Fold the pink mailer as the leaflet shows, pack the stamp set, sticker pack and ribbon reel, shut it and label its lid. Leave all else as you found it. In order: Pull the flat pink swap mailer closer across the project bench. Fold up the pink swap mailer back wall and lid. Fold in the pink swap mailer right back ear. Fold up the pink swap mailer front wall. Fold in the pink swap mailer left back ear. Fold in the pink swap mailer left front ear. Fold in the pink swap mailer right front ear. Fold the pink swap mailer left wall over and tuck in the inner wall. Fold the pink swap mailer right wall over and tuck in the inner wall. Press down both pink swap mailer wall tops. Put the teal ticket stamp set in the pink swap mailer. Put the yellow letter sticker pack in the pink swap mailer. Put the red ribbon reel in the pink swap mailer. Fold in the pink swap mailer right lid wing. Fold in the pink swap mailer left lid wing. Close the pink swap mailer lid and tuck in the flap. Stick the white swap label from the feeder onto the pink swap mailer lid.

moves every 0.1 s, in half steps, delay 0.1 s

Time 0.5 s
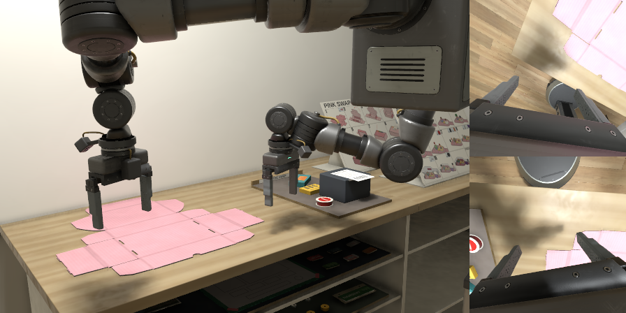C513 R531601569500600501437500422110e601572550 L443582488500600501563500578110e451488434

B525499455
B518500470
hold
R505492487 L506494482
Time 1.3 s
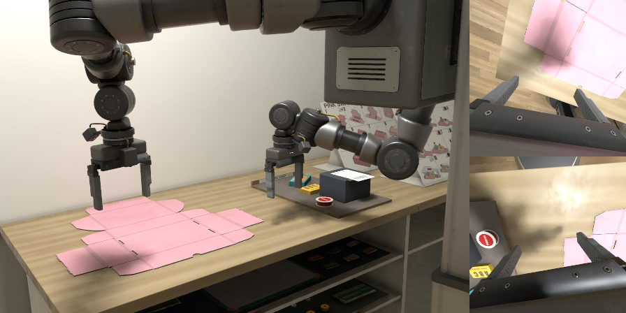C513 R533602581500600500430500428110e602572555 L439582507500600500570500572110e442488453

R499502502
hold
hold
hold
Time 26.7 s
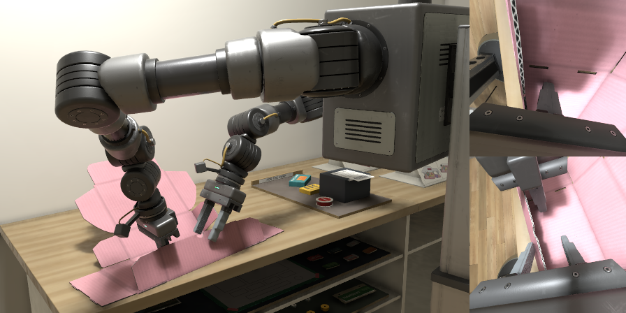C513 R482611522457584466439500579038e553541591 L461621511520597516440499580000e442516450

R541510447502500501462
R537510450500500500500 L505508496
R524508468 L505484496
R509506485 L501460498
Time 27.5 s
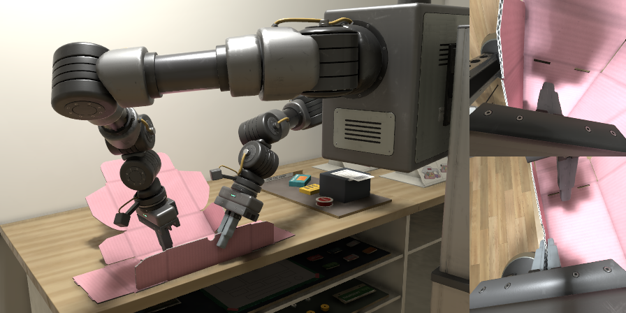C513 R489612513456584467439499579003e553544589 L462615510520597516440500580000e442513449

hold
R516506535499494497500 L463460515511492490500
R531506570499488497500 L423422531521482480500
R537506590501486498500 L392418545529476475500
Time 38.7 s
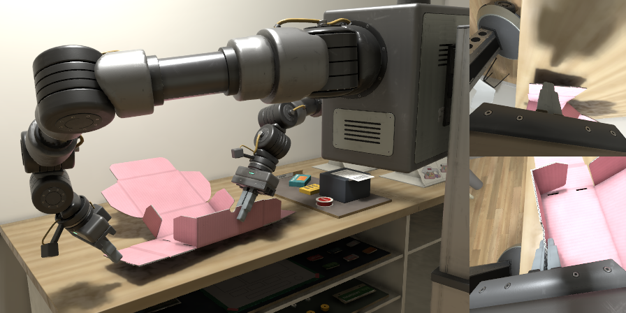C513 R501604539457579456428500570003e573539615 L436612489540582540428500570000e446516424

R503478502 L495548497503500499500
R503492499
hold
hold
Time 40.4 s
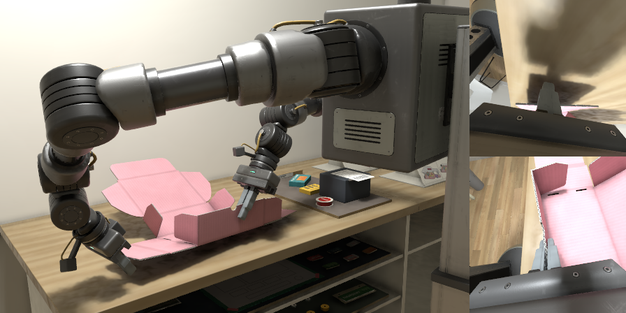C513 R501608539460581458428500569003e570540612 L443616498539583540428500570000e446518428

R499530497506500494500 L523422532497500505500
L534424544495500504500
L545434553493500503500
L552446557495500504500e491470527
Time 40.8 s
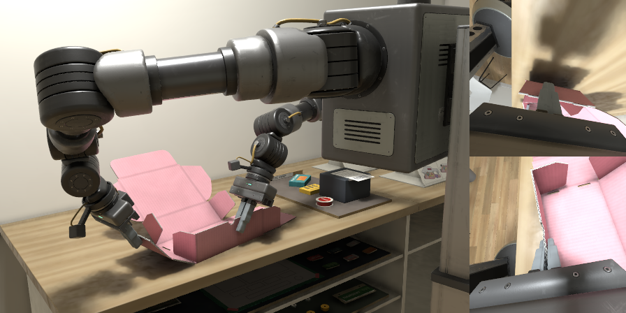C513 R500613538461584461428499570003e568541610 L448601505536586537428500570000e445512428

L557460557495502504500
L557472553495500504500
L543486533496500502500
L519494507
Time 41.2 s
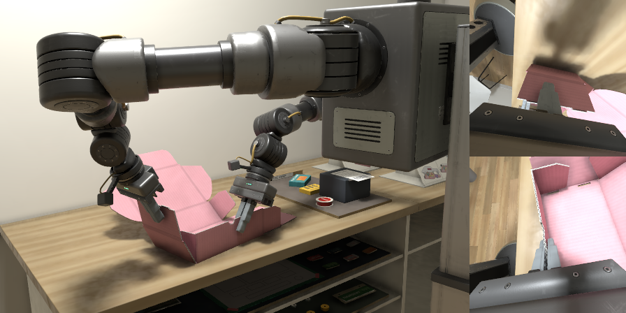C513 R500613538462584461428500569003e568541610 L459594515533588534428500570000e443508435

L493508465502500497500
L474522434505500496500
L472536414506500494500
L483540411505500496500
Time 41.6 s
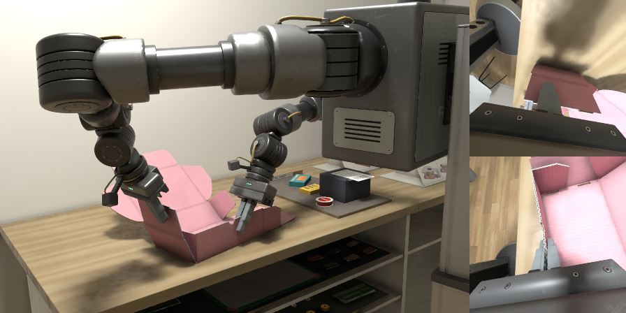C513 R500613538462584461428500569003e568541610 L458596507535587535428500570000e446510425

L513530412504500498500
L543514423501500498500
L570488484
L584468550498500499530
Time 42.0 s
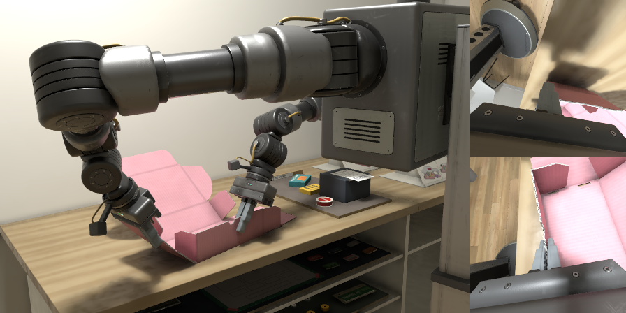C513 R500613538462584461428500569003e568541610 L462601491536585537428500570000e451512412

L584462594e470490573
L575472605499500502500e464490600
L564488603499500502500
R499504502500500500500 L555502598499500502500
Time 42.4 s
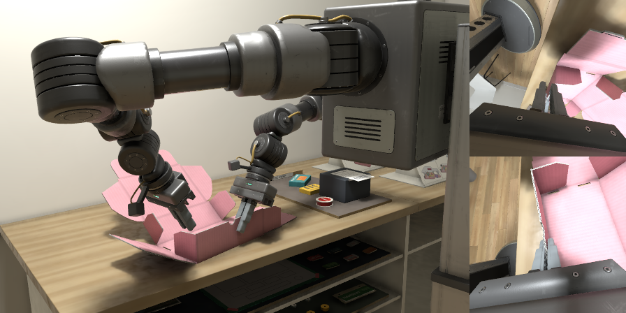C513 R500613538462584461428500569003e568541610 L478595509535586537428500570024e445511430

L539524579
L528540559
L512532530500500500500
hold
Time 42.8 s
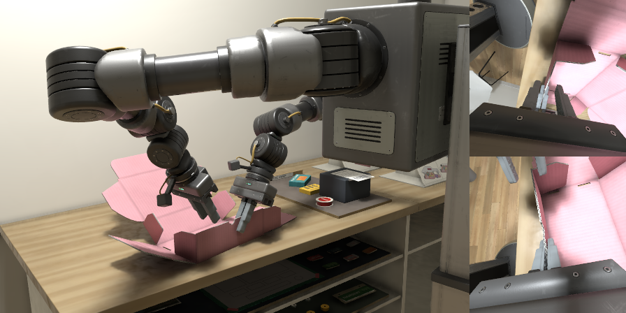C513 R500613538462584461428500569003e568541610 L486600523535586536428500570030e443516445

hold
hold
L500500500
L500506500
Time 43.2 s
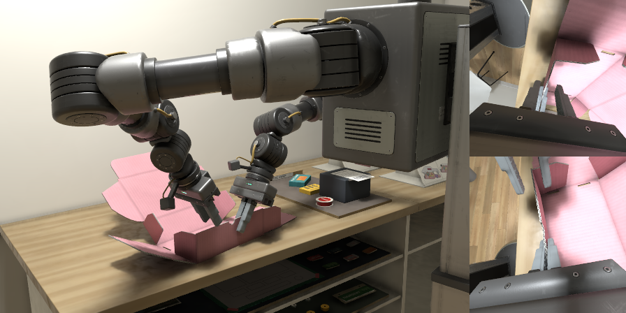C513 R500613538462584461428500569003e568541610 L486601524535586536428500570030e443516445

L500536500
L500564500
L500562500
L500540500500500500470
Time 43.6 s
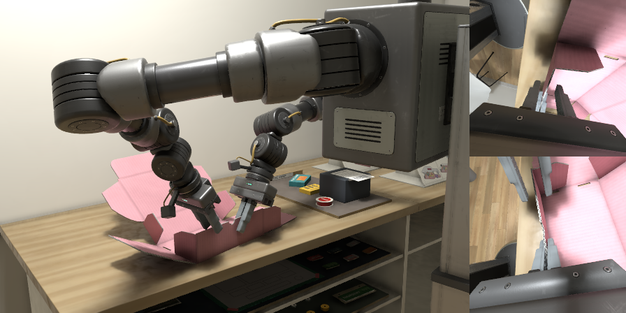C513 R500613538462584461428500569003e568541610 L486609524535586536428500570030e443522447

L500518500
hold
hold
hold
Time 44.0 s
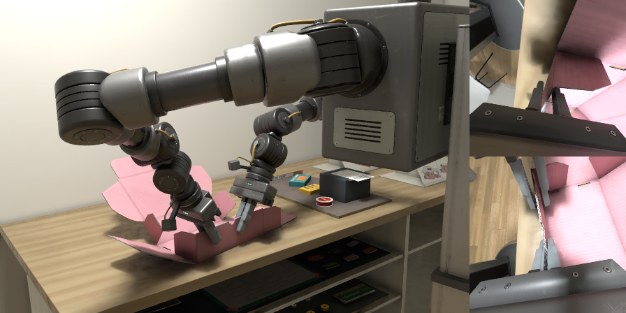C513 R500613538462584461428500569003e568541610 L486612524535587536428500570004e444523447

hold
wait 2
R502504501500500500515
L500504500
R502498504 L500508500
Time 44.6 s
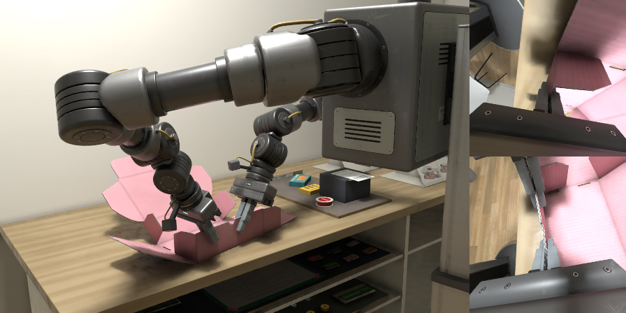C513 R500613538462584461428499569003e568541610 L486612524535587536428500570003e444523447

R508460510
R520420521498500499482
R560424548495500504500
R602460570489500510500
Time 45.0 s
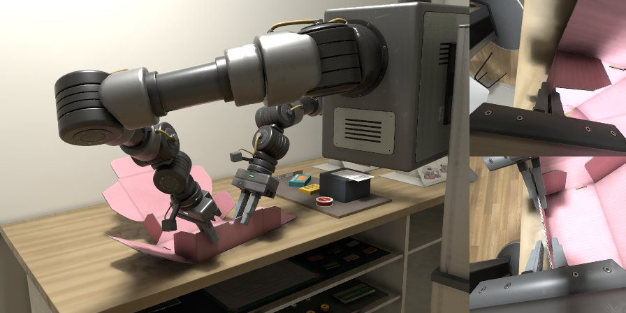C513 R503603541462583460428500569017e573534617 L486612524535586536428500570003e444523447

R624508574486500512500
R615544561485500514500
R573574537485500514500
R529586522486502512500 L498508499
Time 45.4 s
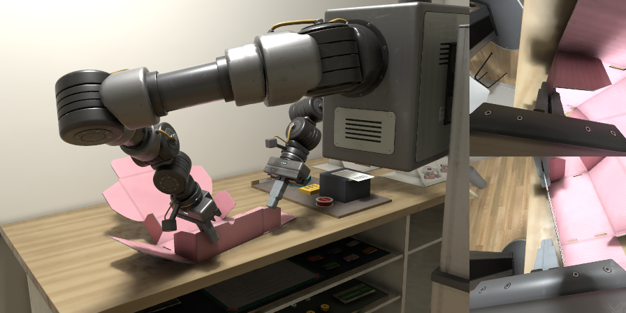C513 R526606554454576453428499570000e605544628 L486612524535586536428500570003e444523446

R495562532490502508500
R477526549
R458502554
R442500542501500498500
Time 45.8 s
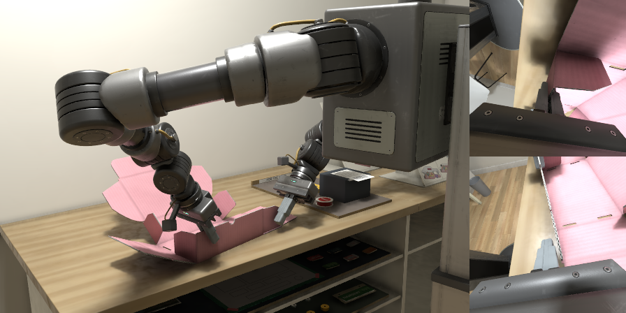C513 R525616562450571450429500570000e610549628 L486612524535586536428500570003e444523447

R428500520502500489500
R423500501503500479500e393470480
R430500472506498471500
R443498452508498467500
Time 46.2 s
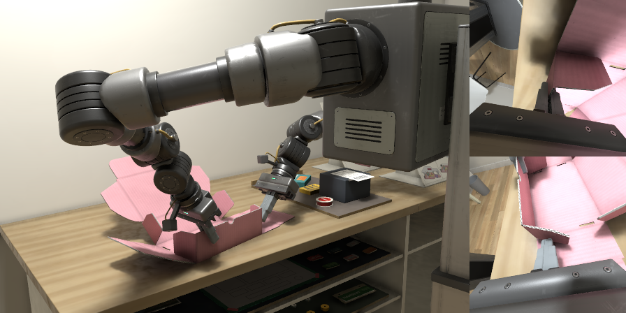C513 R511616565457575450429506570000e591544624 L486612524534586537428499569003e444524447

R462500438508498467500
R481500438507498469500
R497500450504496477500
R504494470503498488500
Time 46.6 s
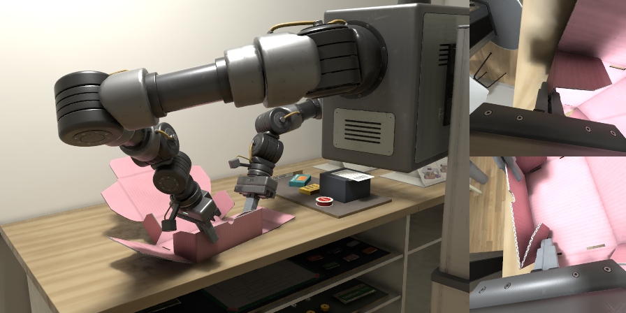C513 R505616553476585453430518569000e572539614 L486612524535586537428500569003e444523447

R503470502507500504500
R499440530511500516540
R492416553521500508540
R484410565527498490540
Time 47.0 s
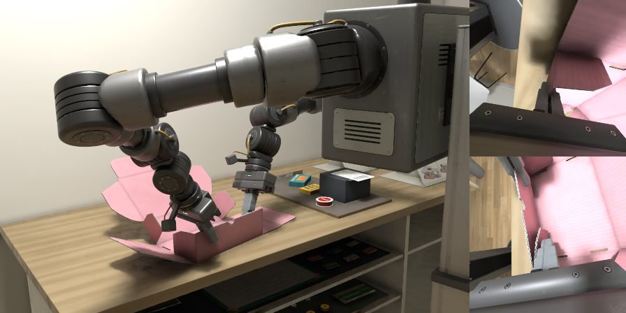C513 R505608555473587458429511570007e573531617 L486612524535586537428500570003e444524446

R467418576530498481540
R455440583532498477540
R446466587532498477540
R445486581532498477540e419428417
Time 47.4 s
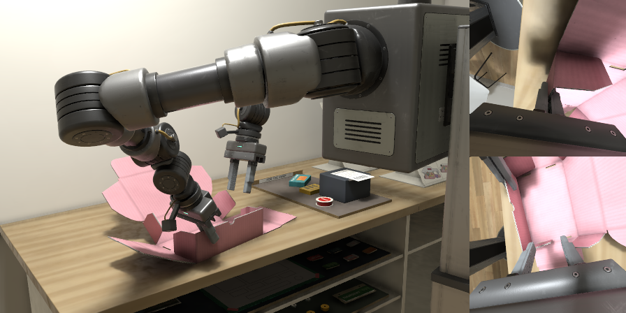C513 R499593570485596478429505570064e560512610 L486612524535586537428500570003e444524447

R450512568534498478529e416450403
R459528553533498480500
R478540529522498487500
R494542510
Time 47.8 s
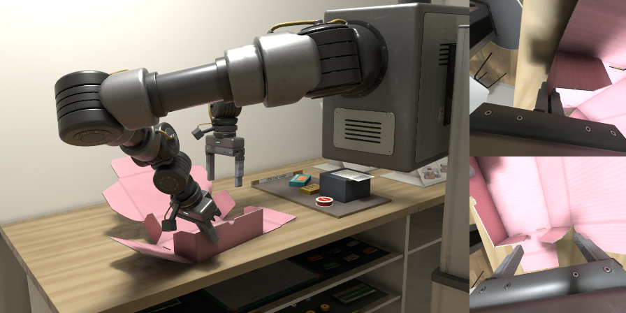C513 R490596582499600498429501570101e546507592 L486612524535586536428500570003e444523447

R502546504
R504544498500500500494
R510532487
R519516479500500500480
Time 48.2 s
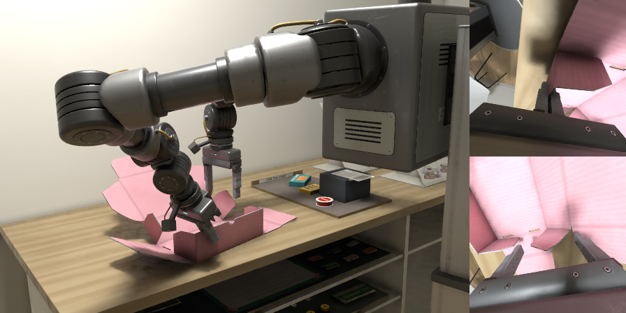C513 R490603583500600500429500570101e546511591 L486612524535586536428500570003e444523446

R524498479
R524490479500500500488
R524492475
R525496473
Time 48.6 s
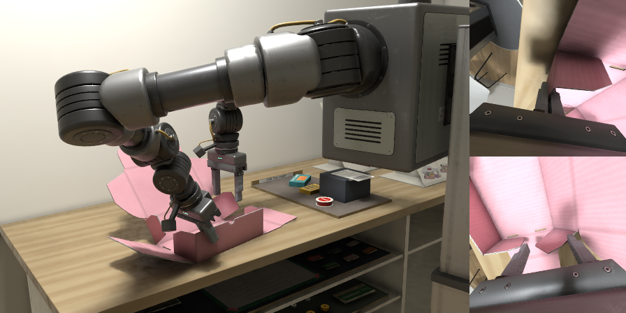C513 R494604578500600501429499570070e548511596 L486612524535586536428500570003e444523447

R527500470
R531504472e507492511
R528506472e503492507
R521506477e503492502
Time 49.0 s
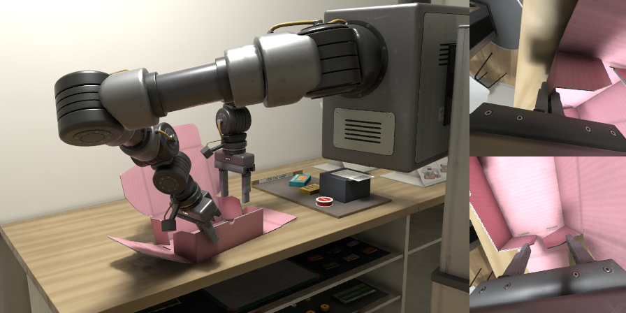C513 R500604573500600501429499570070e550510598 L486612524535586536428500570003e444523447

R513506482e500498500
R509508489
R505510491
R500512496
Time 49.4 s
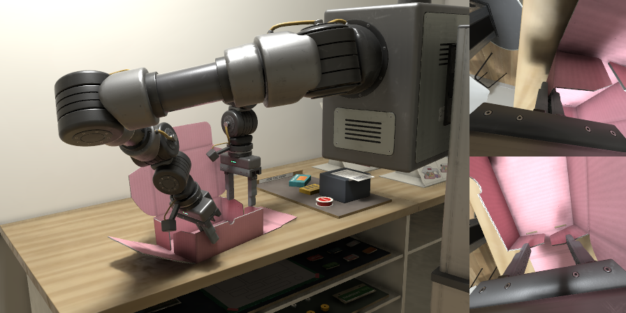C513 R503605569500600501429499570070e550510598 L486612524535586536428500570003e444524447

hold
hold
L500508500497500501515
hold
